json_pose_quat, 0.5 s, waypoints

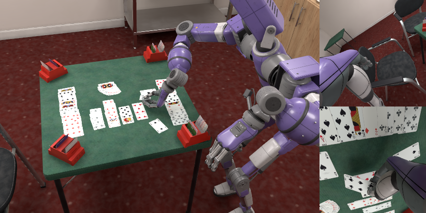R 517 -252 68, 76 -56 -33, -5 46 -89, 0, tips 15 41 124, 21 51 125, 4 53 125, -12 47 122. L 439 389 362, 0 0 -100, -98 -21 0, 96, tips 15 12 123, 21 -106 124, 4 -106 125, -13 -107 122. Camera 835 935 1131, -23 -70 -67, -96 28 3
{"right": {"position": [0.517, -0.252, 0.068], "rotation": [0.345, -0.237, 0.781, -0.464], "gripper": 0.000, "thumb": [0.015, 0.041, 0.124], "index": [0.021, 0.051, 0.125], "middle": [0.004, 0.053, 0.125], "ring": [-0.012, 0.047, 0.122]}, "left": {"position": [0.439, 0.389, 0.362], "rotation": [0.001, 0.777, -0.630, 0.000], "gripper": 0.096, "thumb": [0.015, 0.012, 0.123], "index": [0.021, -0.106, 0.124], "middle": [0.004, -0.106, 0.125], "ring": [-0.013, -0.107, 0.122]}}

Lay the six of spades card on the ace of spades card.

{"right": {"position": [0.475, -0.348, 0.048], "rotation": [0.340, -0.193, 0.794, -0.465], "thumb": [0.016, 0.051, 0.120], "index": [0.020, 0.045, 0.123], "middle": [0.004, 0.050, 0.123]}, "left": {"rotation": [0.000, 0.777, -0.630, -0.001]}}
